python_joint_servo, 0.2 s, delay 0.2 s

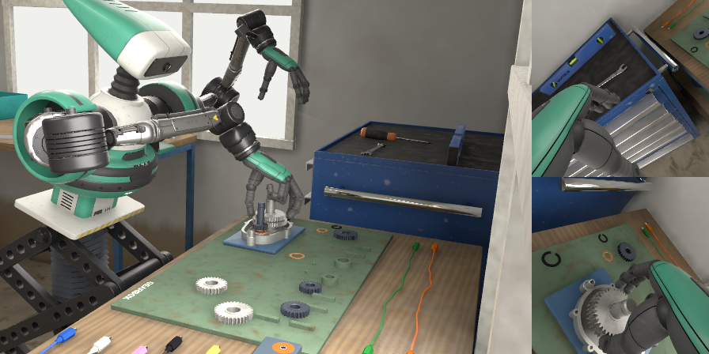R joints 118 46 -91 121 71 -69 55, 514 -41 64, -1 0 -100, 90 43 -1, 69, tips 15 4 124, 24 88 125, 7 88 125, -10 40 62, -21 40 56. L joints 57 93 15 125 103 -102 37, 380 330 265, 0 0 -100, -100 0 0, 96, tips 15 12 123, 21 -106 124, 4 -106 125, -13 -107 122, -28 -104 102. Torso joints 120. Base. Camera 962 -1169 422, -37 90 -23, 92 39 5
right.servo_j([2.066, 0.799, -1.583, 2.109, 1.244, -1.203, 0.955])
right.gripper.move(0.069)
right.move_thumb(0.015, 0.004, 0.124)
right.move_index(0.024, 0.088, 0.125)
right.move_middle(0.007, 0.088, 0.125)
right.move_ring(-0.010, 0.040, 0.062)
right.move_little(-0.021, 0.040, 0.056)
left.servo_j([0.991, 1.625, 0.260, 2.182, 1.792, -1.784, 0.641])
left.gripper.move(0.096)
left.move_thumb(0.015, 0.012, 0.123)
left.move_index(0.021, -0.106, 0.124)
left.move_middle(0.004, -0.106, 0.125)
left.move_ring(-0.013, -0.107, 0.122)
left.move_little(-0.028, -0.104, 0.102)
torso.move(0.120)
base.move(0.000, 0.000, 0.000)

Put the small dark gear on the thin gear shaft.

right.servo_j([2.120, 0.790, -1.512, 2.066, 1.348, -1.268, 0.900])
right.gripper.move(0.050)
right.move_thumb(0.015, 0.013, 0.124)
right.move_index(0.024, 0.080, 0.125)
right.move_middle(0.007, 0.079, 0.125)
right.move_ring(-0.010, 0.040, 0.066)
right.move_little(-0.022, 0.039, 0.060)
left.servo_j([0.990, 1.627, 0.260, 2.181, 1.793, -1.782, 0.641])
